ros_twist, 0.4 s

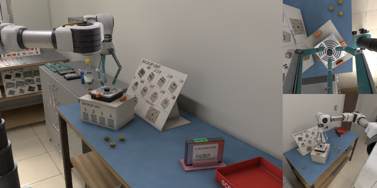R 536 -155 1035, -1 0 -100, -79 62 0, 46, tips 0 -29 200, 25 15 199, -26 15 199. Base. Camera -35 -1371 1463, 50 79 -35, 85 -53 1

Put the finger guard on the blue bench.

twist: {linear: {x: 0.003, y: 0.018, z: 0.000}, angular: {x: 0.00, y: 0.01, z: 0.14}}
gripper: {position: 0.045}
thumb: {thumb_x: 0.000, thumb_y: 0.000, thumb_z: 0.000}
index: {index_x: 0.000, index_y: 0.000, index_z: 0.000}
middle: {middle_x: 0.000, middle_y: 0.000, middle_z: 0.000}
cmd_vel: {linear: {x: 0.000, y: 0.000}, angular: {z: 0.000}}
